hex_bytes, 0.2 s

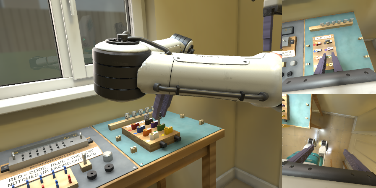R 510 29 740, 0 100 0, 84 0 55, 128. L 46 228 657, -25 89 38, 83 0 55, 23. Base. Camera 1174, -2 22 98, 100 9 0

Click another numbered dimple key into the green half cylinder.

8008008008008008000007F2800823800800800FFF800800800
